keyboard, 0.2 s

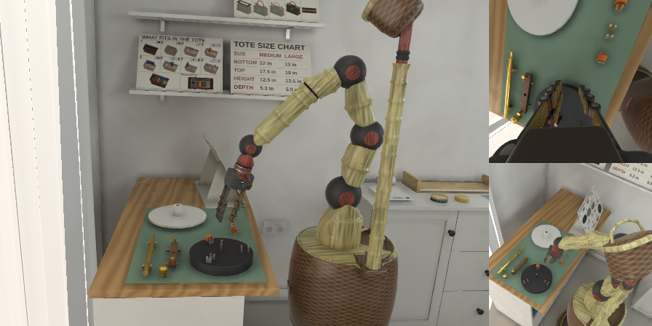R -36 589 1464, -27 96 3, 89 23 40, 37. Camera 714, 1 26 97, 100 -5 0

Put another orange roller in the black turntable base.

> d22 f2 w42 e8
